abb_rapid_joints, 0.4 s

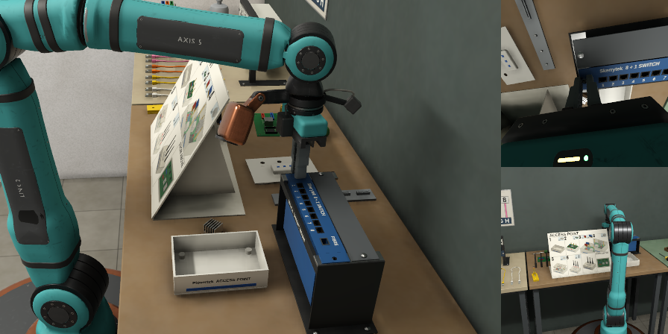R joints -27 -12 106 -1 85 161, 489 216 151, 2 -1 -100, 73 -69 2, 10. Base. Camera 847 -574 660, -43 74 -51, 85 53 5
MoveAbsJ [-27.2,-11.6,105.9,-1.1,85.0,160.6], vmax, fine, tool0;
g_MoveTo 9.5;
Set_base [0.0,0.0,0.0];

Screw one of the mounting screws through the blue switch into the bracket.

MoveAbsJ [-27.1,-11.5,105.8,-1.0,85.1,160.4], vmax, fine, tool0;
g_MoveTo 24.5;
